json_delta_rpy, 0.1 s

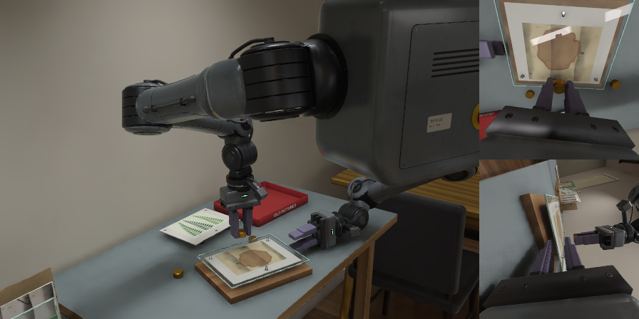R 399 -48 49, -7 99 -8, -1 8 100, 23. L 446 90 94, -1 0 -100, 8 100 0, 25. Base. Camera -587 641 682, 84 -45 -32, -47 -88 -1

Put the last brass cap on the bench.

{"right": {"position": {"x": -0.6, "y": 5.7, "z": -0.1}}, "left": {"position": {"x": 20.2, "y": 1.1, "z": -3.1}, "rotation": {"roll": -0.2, "pitch": -0.1, "yaw": 1.5}, "grip": 0.00}}
